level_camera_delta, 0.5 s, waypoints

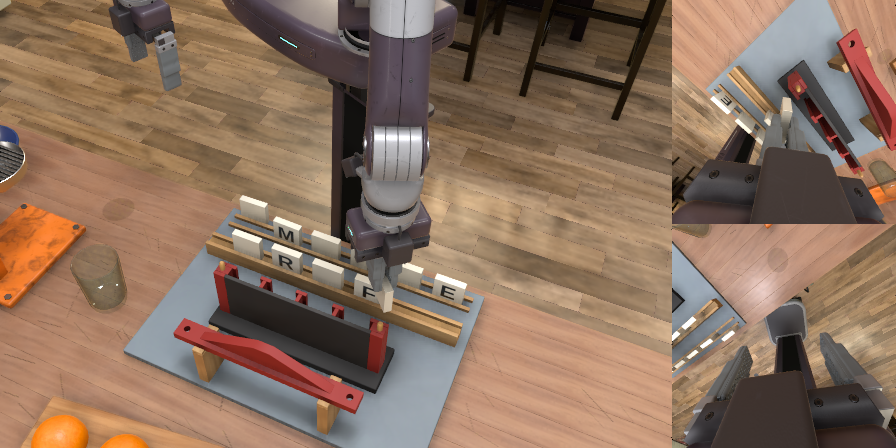R -285 634 922, 0 100 0, -66 0 76, 94. L 73 711 555, 0 100 0, -96 0 -30, 11. Base. Camera 892, 1 74 67, 100 -1 0

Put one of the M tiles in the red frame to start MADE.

R500500500500500500500 L464494475500405501489 B500500500
